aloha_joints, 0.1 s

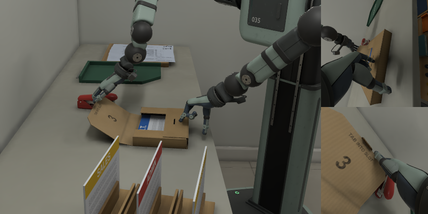R joints 106 25 32 92 50 18 21, 537 -294 48, -6 5 -100, 71 -70 -8, 0, tips 54 81 66, 20 68 88, 4 71 93, -11 66 89. L joints 92 21 43 112 -4 23 -108, 412 -29 40, 28 -11 -95, -16 97 -16, 57, tips 13 10 103, 13 -81 106, 5 -37 63, -8 -33 55. Torso joints 727. Base. Camera 1254 786 579, -61 -70 -38, -76 65 3
[1.607, 0.374, 0.758, 1.949, -0.076, 0.405, -1.878, 0.70, 0.013, 0.010, 0.103, 0.013, -0.081, 0.106, 0.005, -0.037, 0.063, -0.008, -0.033, 0.055, 1.857, 0.436, 0.564, 1.613, 0.881, 0.309, 0.358, 0.00, 0.054, 0.081, 0.066, 0.020, 0.068, 0.088, 0.004, 0.071, 0.093, -0.011, 0.066, 0.089, 0.727, 0.000, 0.000, 0.000]

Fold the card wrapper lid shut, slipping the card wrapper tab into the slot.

[1.605, 0.364, 0.755, 1.940, -0.058, 0.405, -1.869, 0.67, 0.013, 0.010, 0.103, 0.015, -0.076, 0.107, 0.005, -0.037, 0.063, -0.009, -0.034, 0.056, 1.973, 0.450, 0.577, 1.773, 0.941, 0.318, 0.390, 0.00, 0.054, 0.081, 0.066, 0.020, 0.067, 0.088, 0.004, 0.071, 0.093, -0.011, 0.066, 0.089, 0.727, 0.000, 0.000, 0.000]
